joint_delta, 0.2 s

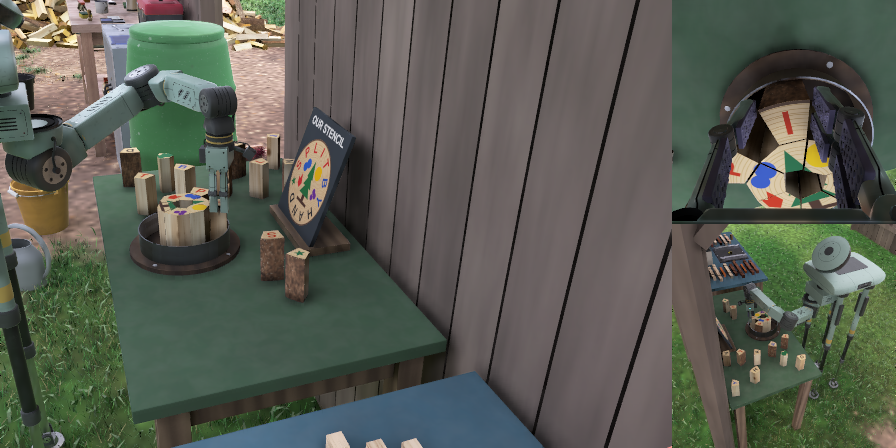R joints -35 109 77 112 67 94 -52, 617 -180 127, 0 0 -100, -46 -89 0, 53. Torso joints 584. Base. Camera 232 -1570 775, 40 80 -44, 90 -43 4

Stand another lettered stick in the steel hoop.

R494513480483482518512500 B500500500
